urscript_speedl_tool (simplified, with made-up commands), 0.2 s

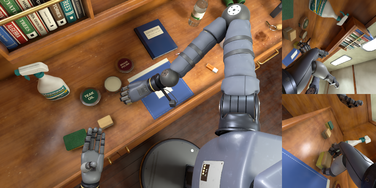R 6 827 291, -33 91 25, -83 -16 -54, 55, tips 15 11 125, 21 81 125, 4 82 125, -12 75 122, -27 76 110. L -110 620 51, 31 -84 45, 21 -41 -89, 96, tips 15 12 123, 21 -106 124, 3 -106 125, -12 -107 122, -28 -105 102. Camera 868, 6 94 34, 100 -6 0

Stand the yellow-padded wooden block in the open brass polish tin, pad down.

right: speedl(in_tool([-0.071, 0.026, -0.101, 0.03, -0.01, 0.06]), a=5)
right: rq_move(149)
right: set_thumb([0.000, 0.000, 0.000])
right: set_index([0.000, 0.000, 0.000])
right: set_middle([0.000, 0.000, 0.000])
right: set_ring([0.000, 0.000, 0.000])
right: set_little([0.000, 0.000, 0.000])
left: speedl(in_tool([0.000, 0.000, 0.000, 0.00, 0.00, 0.00]), a=5)
left: rq_move(0)
left: set_thumb([0.000, 0.000, 0.000])
left: set_index([0.000, 0.000, 0.000])
left: set_middle([0.000, 0.000, 0.000])
left: set_ring([0.000, 0.000, 0.000])
left: set_little([0.000, 0.000, 0.000])
